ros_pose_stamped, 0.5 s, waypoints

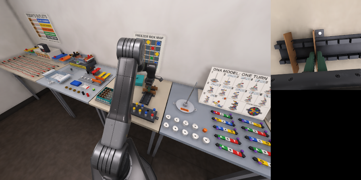R 458 -439 845, 0 0 -100, -65 76 0, 7. Base. Camera -93 -38 1443, 67 -32 -67, -43 -90 0
pose: {position: {x: 0.4585, y: -0.4386, z: 0.8447}, orientation: {x: -0.346, y: 0.938, z: 0.000, w: 0.000}}
gripper: {position: 0.0071}
base: {forward: 0.0000, left: 0.0000, turn_left: 0.000}

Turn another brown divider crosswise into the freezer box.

pose: {position: {x: 0.4584, y: -0.4392, z: 0.8539}, orientation: {x: -0.347, y: 0.938, z: -0.003, w: 0.001}}
gripper: {position: 0.0001}
base: {forward: -0.0002, left: 0.0002, turn_left: 0.000}
